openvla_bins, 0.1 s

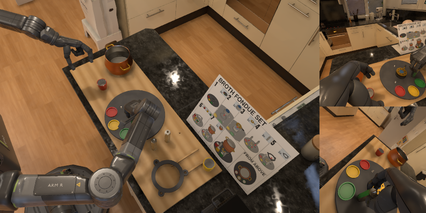R -115 58 1117, 0 55 84, -58 -68 44, 17, tips 15 30 124, 23 62 125, 6 62 125, -9 40 60, -21 40 54. L -336 -186 1100, 29 83 48, -84 46 -30, 66, tips 15 -7 125, 24 -87 126, 6 -87 125, -10 -40 66, -22 -39 59. Base. Camera 1074, 0 -54 -84

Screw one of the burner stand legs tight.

128 128 128 128 144 153 8 128 128 128 128 128 128 128 128 128 128 128 128 128 128 128 128 128 128 128 128 128 175 128 128 128 128 128 128 128 128 128 128 128 128 128 128 128 128 128 128
